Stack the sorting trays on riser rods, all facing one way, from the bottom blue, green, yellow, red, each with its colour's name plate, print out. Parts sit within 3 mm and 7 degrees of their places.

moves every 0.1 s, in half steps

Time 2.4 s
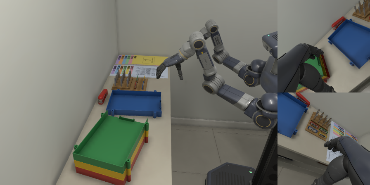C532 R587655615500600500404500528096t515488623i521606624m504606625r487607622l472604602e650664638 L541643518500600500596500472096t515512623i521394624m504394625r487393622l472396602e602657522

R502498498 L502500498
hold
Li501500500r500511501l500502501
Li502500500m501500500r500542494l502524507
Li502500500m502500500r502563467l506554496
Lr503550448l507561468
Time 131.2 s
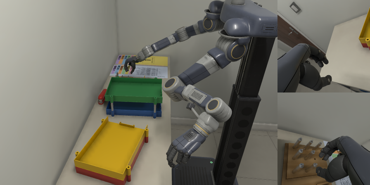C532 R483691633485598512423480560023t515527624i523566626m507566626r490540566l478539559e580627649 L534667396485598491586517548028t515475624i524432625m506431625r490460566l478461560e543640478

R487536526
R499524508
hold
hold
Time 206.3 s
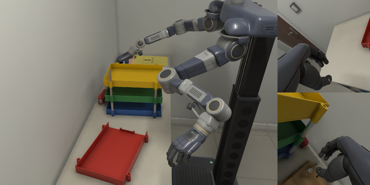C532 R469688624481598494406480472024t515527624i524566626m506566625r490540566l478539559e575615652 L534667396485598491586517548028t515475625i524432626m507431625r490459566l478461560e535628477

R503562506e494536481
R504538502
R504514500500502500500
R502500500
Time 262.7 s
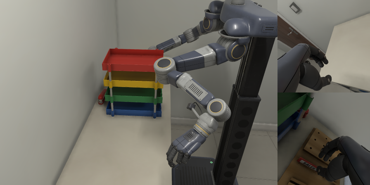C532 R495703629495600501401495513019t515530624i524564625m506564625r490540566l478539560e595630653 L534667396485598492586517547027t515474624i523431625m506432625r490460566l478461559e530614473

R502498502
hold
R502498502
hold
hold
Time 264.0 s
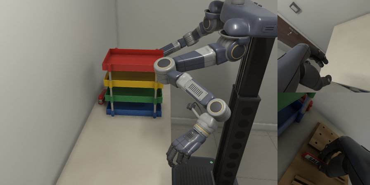C532 R495713630495600501401495513002t515538625i524556625m506555625r490540566l478539560e594636649 L534667396485598492586517547027t515474624i523431625m506432625r490460566l478461559e530614473

Rt499500500i499495500m500499500
Rt500504498i499499499m500499499
Rt501509497i499498499m500497498r500500498l501500499
Rt502514495i499497498m500495497r500500497l501500497
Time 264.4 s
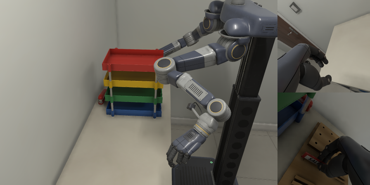C532 R495713630495600501401495513001t515538624i524554625m506554625r490540566l479539559e594636649 L534667396485598492586517547027t515474624i523431625m506432625r490460566l478461559e530614473

Rt501512496i499495498
Rr500500497l501500497
Rm499494498r500500497
Rl500500498
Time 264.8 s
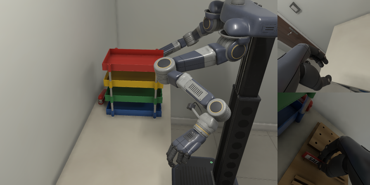C532 R495713630495600501401495513000t515539624i524554625m507554625r490540562l479539556e595636649 L534667396485598492586517547027t515474624i523431625m506432625r490460566l478461559e530614473

Rr500500497l500500498
R502500502
R502492502r500501497l500501498
R502476500
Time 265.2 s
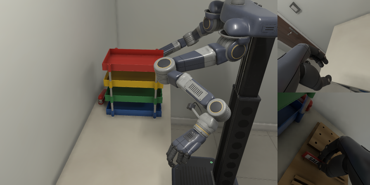C532 R495713630495600501401495513000t515539624i524554625m506554625r490540559l479540553e595635650 L534667396485598492586517547027t515474624i523431625m506432625r490460566l478461559e530614473

R502452498e498474516
R502430500r499501498l500501498e499462524
R504414500502500500500e499458526
R504402498e499454526
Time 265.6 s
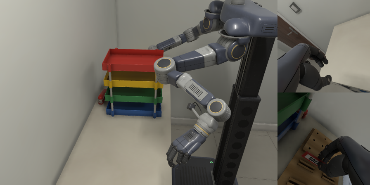C532 R495699630495600501401494513000t515539624i524554625m506554625r490541556l478541551e595628654 L534667396485598492586517547027t515474624i523431625m506432625r490460566l478461559e530614473

R504396496504500500500r500502499e495448525
R504394496 L502498500
R504394496502500498500
R504394496504498498500e490440519
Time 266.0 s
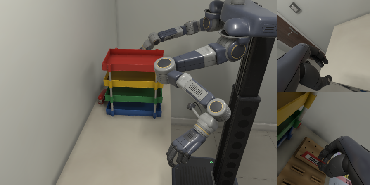C532 R496676629495600504401495513000t515539624i524554625m506554625r490543556l478541551e595617659 L534667396485598492586517547027t515474624i523431625m506432625r490460566l478461559e530614473

R503394494e486436516
R505396489502500500500e489440513
R508398485504500500500e485444508
R514398476e482444504
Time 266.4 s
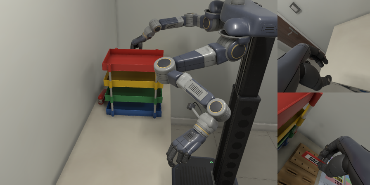C532 R497653627495600507401495512000t515539624i524554625m506554625r490543556l478541551e593604662 L534667396485598492586517547027t515474624i523431625m506432625r490460566l478461559e530614473

R517400468504500500500e482444502
R520404462e480442498
R523408455502500500500e477444494 Le500500502
R527412451504500498500e473444491
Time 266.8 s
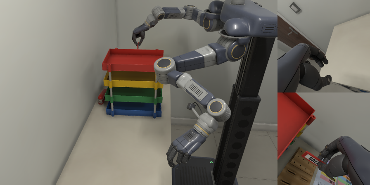C532 R501632619495599509401494512000t515539624i524554625m506554625r490543556l478541551e590592663 L534667396485598492586517547027t515474624i523431625m506432625r490460566l478461559e530614473

R534430438e471452489
R546462425504498500500e468464485
R555486416e464472482
R557494411502500500500e453472475
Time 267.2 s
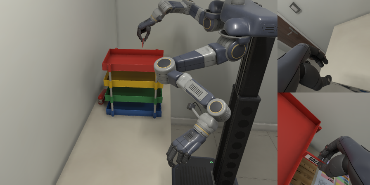C532 R510622603496599512401494511000t515539624i524554625m506554625r490543556l478541551e583583660 L534667396485598492586517547027t515474624i523431625m506432625r490460566l478461559e530614474

R559498413504500498500e438486468
R563500415e433486461
R565500417502500500500
R568500418504500500500
